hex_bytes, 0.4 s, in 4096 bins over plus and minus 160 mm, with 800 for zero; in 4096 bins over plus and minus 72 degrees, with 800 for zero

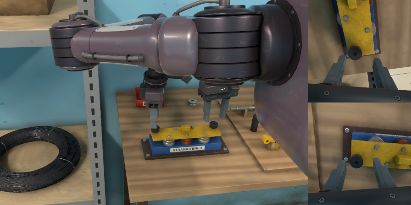R 205 544 876, 0 100 0, -94 0 -33, 46. L 18 544 846, 0 100 0, -8 0 -100, 46. Base. Camera 656, 2 50 87, 100 -3 0

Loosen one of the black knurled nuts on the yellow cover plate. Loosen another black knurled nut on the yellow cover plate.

7FF80581F8008008009577FD807826800800800953800800800
